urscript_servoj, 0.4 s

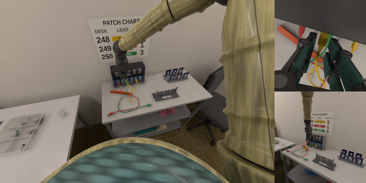R joints 133 -1 46 97 -50 -48 48, 712 171 154, 16 5 -99, 35 -94 1, 25. Torso joints 562. Camera 129 7 610, 68 6 -73, 10 -100 0
servoj([2.3159, -0.0147, 0.8093, 1.6882, -0.8657, -0.8305, 0.8366])
rq_move(199)
set_torso([0.562])

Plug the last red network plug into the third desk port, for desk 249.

servoj([2.3484, -0.0023, 0.8214, 1.7100, -0.8492, -0.8437, 0.8360])
